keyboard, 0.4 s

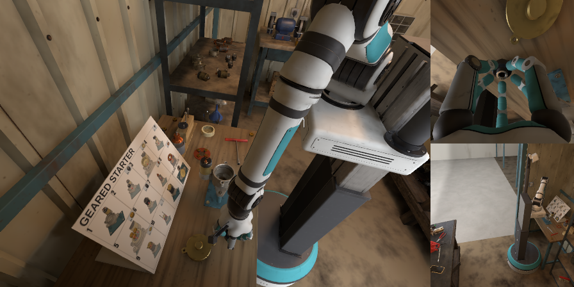R 110 663 264, 0 100 0, 18 0 98, 36, tips 0 -26 147, 24 -8 146, 15 21 146, -15 21 147, -24 -8 146. Camera 1498, 6 70 72, 100 -8 0

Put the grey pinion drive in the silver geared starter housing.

> f2 x5 thumb 0 4 0 index -2 1 0 middle -2 -2 0 ring 2 -3 1 little 2 1 0
